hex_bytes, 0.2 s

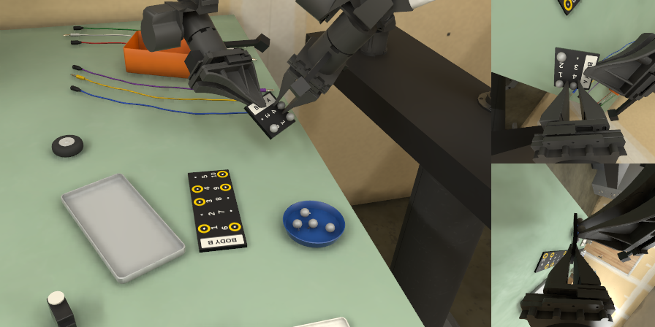R 37 465 787, 46 52 -72, 42 -84 -33, 5. L 77 465 784, -44 83 34, -78 -54 31, 17. Camera 563, 2 60 80, 100 -3 0

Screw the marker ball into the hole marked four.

800800800800800800FFF7BC7EE7DC8137EE2C3A0F
